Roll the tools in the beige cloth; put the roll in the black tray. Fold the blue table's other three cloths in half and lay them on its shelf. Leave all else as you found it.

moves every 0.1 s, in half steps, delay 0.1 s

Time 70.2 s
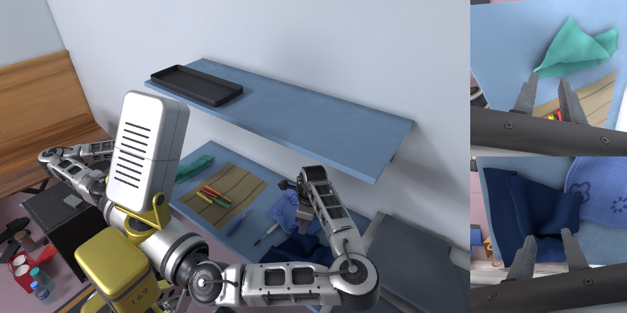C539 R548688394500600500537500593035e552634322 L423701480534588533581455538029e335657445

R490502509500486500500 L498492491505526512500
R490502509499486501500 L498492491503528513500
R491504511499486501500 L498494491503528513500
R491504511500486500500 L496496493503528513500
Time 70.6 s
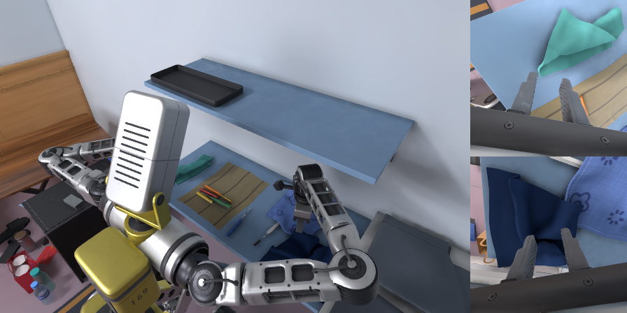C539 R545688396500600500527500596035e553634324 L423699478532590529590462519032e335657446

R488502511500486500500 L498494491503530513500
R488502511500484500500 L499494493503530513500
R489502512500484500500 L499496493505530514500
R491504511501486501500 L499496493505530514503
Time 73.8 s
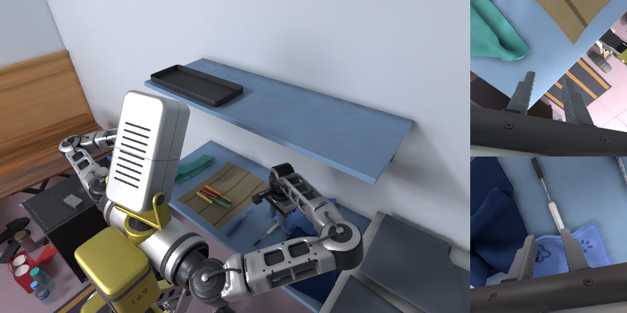C539 R530702411500600499443500582035e553637344 L422694466507600502476504403038e347654460

R495514507500490500500 L502500496500528506500e509492508
R494512505500490500500 L502500496498526504500
R496510504500490500500 L502498496498524504500
R496512504500490500497 L499500496500522506503
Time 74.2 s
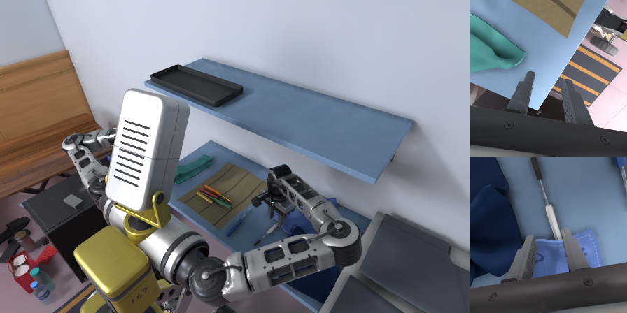C539 R529704413500600499436500577035e553638346 L422694465504600500455502410038e349653462

R496510504500492500500 L500498497500518503500
R496508504500492500500 L500498497500516503500
R497506503500494500500 L500500497500514503500
R499504501500496500500 L500500497501510501500
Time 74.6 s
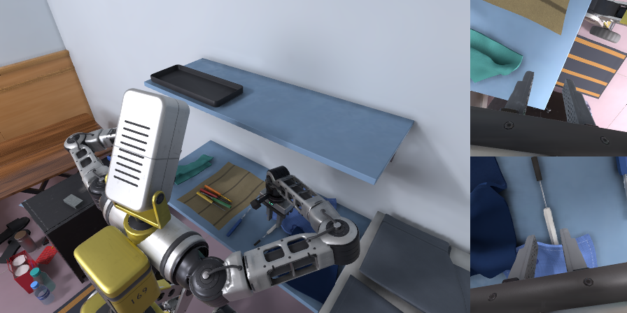C539 R528707414500600499430500572032e553639348 L422694464501600500443500418041e351653463

R499504501 L501500499500508500500
R499502501500498500500 L501500499
hold
R500500500
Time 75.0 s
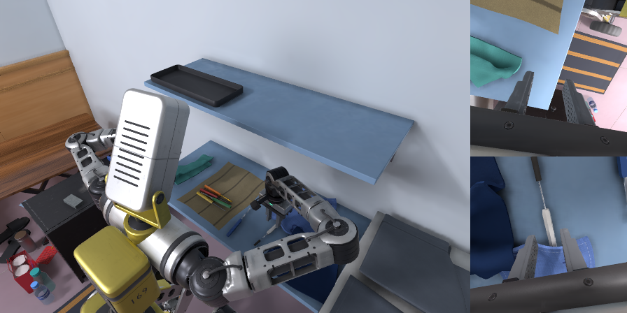C539 R527707414500600499429500570032e553639348 L422694463500600500438500422041e352653464

hold
hold
R501524499503502500497
R503546500503504500496
R503546500
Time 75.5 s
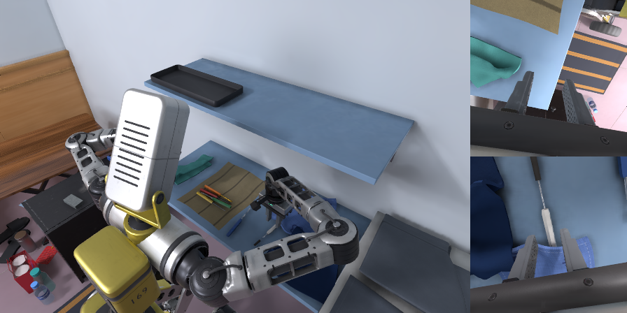C539 R527709414500600500429500570030e553640348 L422694463500600500438500422041e352653463

R501534501
R500522500
R499514499
R500506500
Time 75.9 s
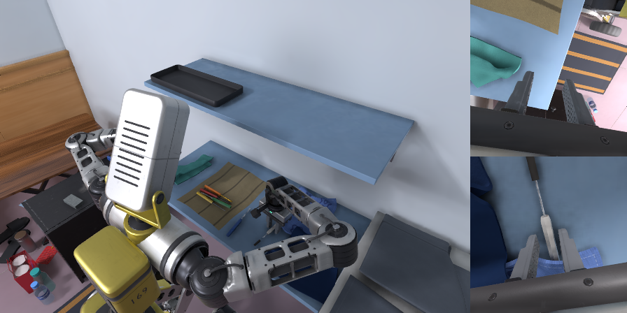C539 R528718414500600500430500571028e554644349 L422694463500600500438500422041e352653463

hold
hold
hold
R500500500500500500472
hold
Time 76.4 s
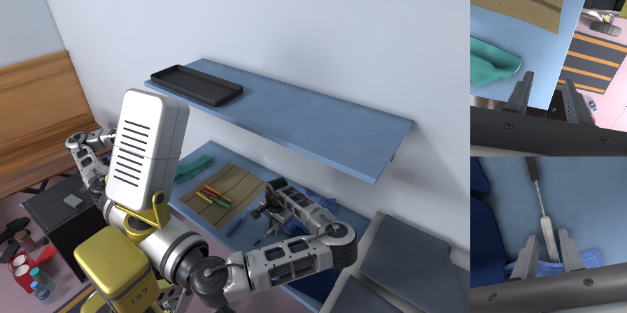C539 R528718414500600500430500571028e554645349 L422694463500600500438500422041e352653463

hold
hold
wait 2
L500498500
R500498500e499500499 Le504508504
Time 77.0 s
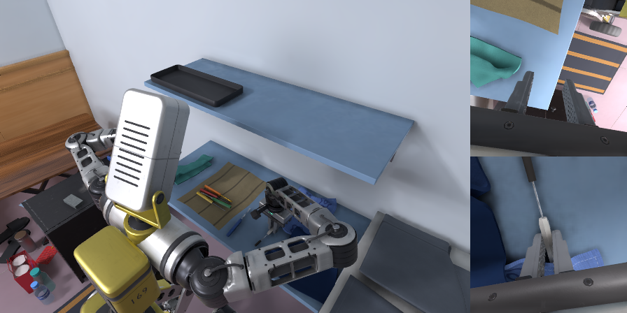C539 R528718414500600500430500571012e554645349 L422694463500600500438500422041e352653463

Re499506499 Le505516503
Re499514496 Le507520505
Re499518496 Le508524506
Re498518494 Le508524506
